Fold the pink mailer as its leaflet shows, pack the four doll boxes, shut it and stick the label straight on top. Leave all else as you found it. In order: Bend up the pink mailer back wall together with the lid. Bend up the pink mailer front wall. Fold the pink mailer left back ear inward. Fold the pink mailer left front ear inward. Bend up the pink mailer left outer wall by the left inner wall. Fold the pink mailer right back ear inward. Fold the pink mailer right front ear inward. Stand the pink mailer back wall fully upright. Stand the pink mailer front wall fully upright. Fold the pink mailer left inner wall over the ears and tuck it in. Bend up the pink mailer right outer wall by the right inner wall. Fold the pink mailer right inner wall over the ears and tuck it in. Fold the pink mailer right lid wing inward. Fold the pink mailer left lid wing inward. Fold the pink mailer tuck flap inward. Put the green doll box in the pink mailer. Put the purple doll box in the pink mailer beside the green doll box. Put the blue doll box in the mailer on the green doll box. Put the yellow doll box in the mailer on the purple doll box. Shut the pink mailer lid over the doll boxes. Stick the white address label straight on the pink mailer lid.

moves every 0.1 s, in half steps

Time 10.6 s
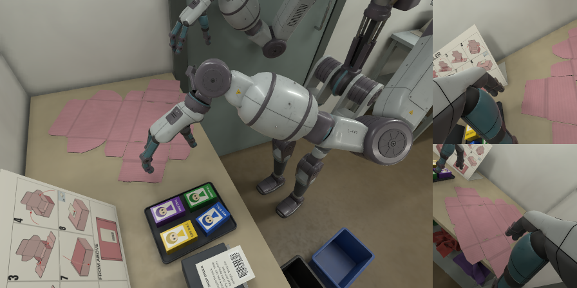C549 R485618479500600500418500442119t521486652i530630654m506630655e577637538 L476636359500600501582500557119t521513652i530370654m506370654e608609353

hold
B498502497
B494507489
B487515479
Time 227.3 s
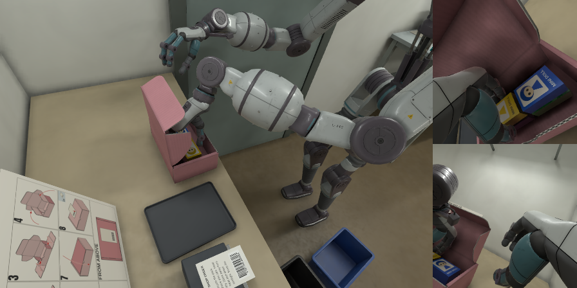C549 R472620442464571440443432454052t522522653i530594654m505594654e604631533 L487653380519597482587492549055t521478653i530404655m506403653e603608351

L504430500500504500500t500501501i500501500m500500501
L529426508t500500501m500499501
L557442518t500495500i500504499m500501500
L578460516502500499500t500499500i500502500m500501500e532516467
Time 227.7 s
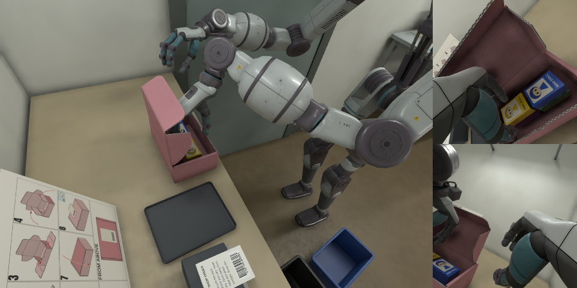C549 R472620442464571440443432454052t522522653i530594654m505594654e604631533 L493639382518597482588493547054t521478653i530405655m506402655e605607347

L582466501504496500500t500498500i500504500m500505500
L572476460519482510500t500497500i500504500m500505500
L555482417537466522500t500496500i500505500m500505500
L546488390545458527500t500496500i500505500m500505500
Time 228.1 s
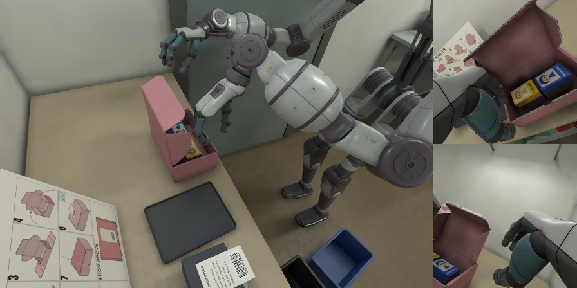C549 R472620443464571440443432454052t522522653i530594654m505594654e603631533 L508633375510599498582493557045t521474653i530410654m506408654e620614337

L539490385545456527500t500496500i500505500m500505500e609538454
L524496395544456523500t500496500i500505500m500505500
R500498496502500499500 L505502412544458519500t500496500i500505500m500505500
R509484468511504491500 L484510435541462505500t500495500m500505500
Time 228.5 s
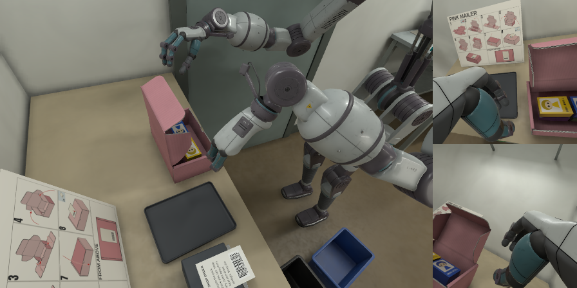C549 R473619442464571440443432454052t522522653i530594654m505594654e603631532 L512631354488594531562483576034t522470653i529417655m506414654e639621332

R516462439522508485500e467498462 L467512451536466492500t500495499i500503500m500501500
R520448423529512482500e454496435 L454512456535466486500t500499500i501500500m500501500
R525446408534514477500e435486414 L441524457540462482500t500498500i500501500m500503500
R526434399538516476500e414470399 L430524460544458480500t500496499i500504499m500502499
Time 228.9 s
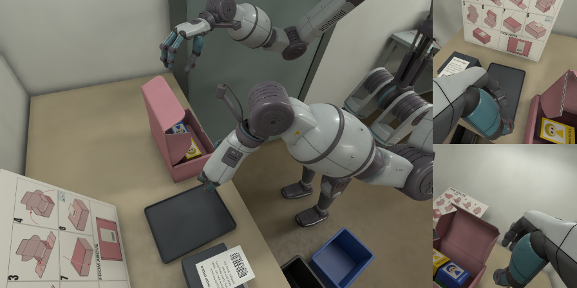C549 R478610427471586458431451447052t522522653i530594654m505594654e594630520 L503634345484583554538454580028t522466653i530419655m506417654e629620338

R527430396541516474500e401452389 L427524463546456479500t499500500i499500500m500501500
R525436397541516473500 L427526465546456481500t500498500i500502500m500502500
R520442397539514473500 L428526467546456481500t500497500m500501500
R514450397536512472500e405410388 L431528470546456479500t500501500i500499500m500500501e423436508
